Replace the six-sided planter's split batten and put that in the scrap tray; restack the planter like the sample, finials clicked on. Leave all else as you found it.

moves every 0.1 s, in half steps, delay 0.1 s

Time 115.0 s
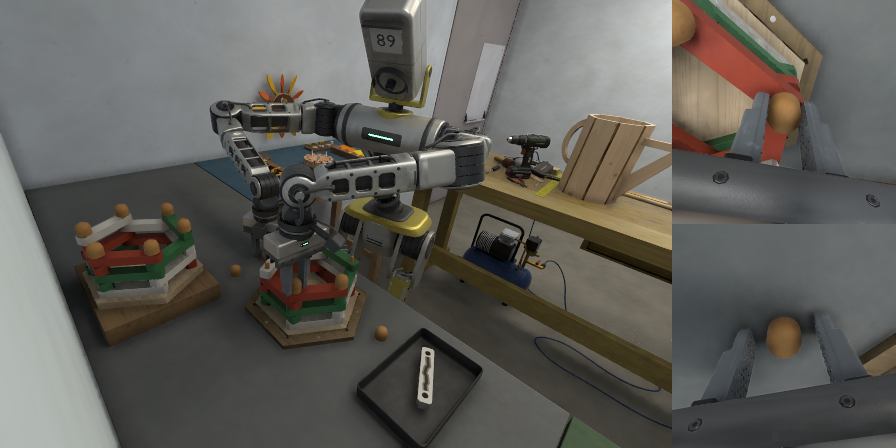C529 R463637444500600500595500469050e426556500 L489608379500600500426500433026e559543393

R500500500500500500461
hold
hold
hold
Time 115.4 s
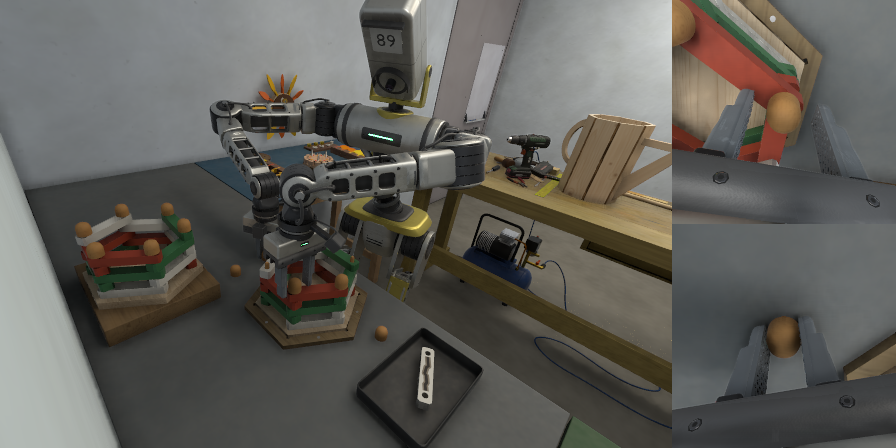C529 R463637444500600500595500469025e426556499 L489608379500600500426500433050e559543393

hold
R500486500 L500490500
R500470498 L500478500
R504446493 L500462500
R509426486 L504454499
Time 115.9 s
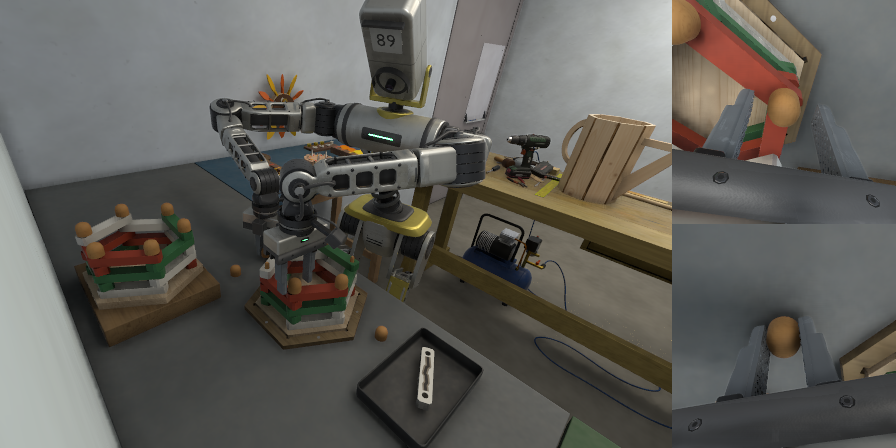C529 R463633443500600500595500469025e426554500 L489605379500600500426500433050e559542393

R520414473 L524456498500496500500
R529412458 L547468499500494500500e548470487
R536416444 L573484497502490500500e574472481
R541420437 L592496497502488500500
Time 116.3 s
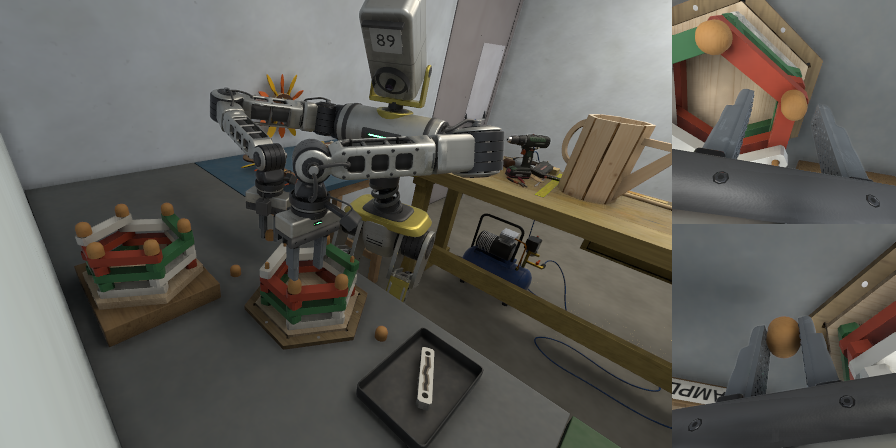C529 R467617438500600500595500470025e427547496 L494597379500600499428500431050e565537392

R544426434e536460436 L598504498500486500500
R542434435e541464437 L600512497500486500500
R533450447e536474451 L596524498500486500500
R523470466 L590536499502488500500
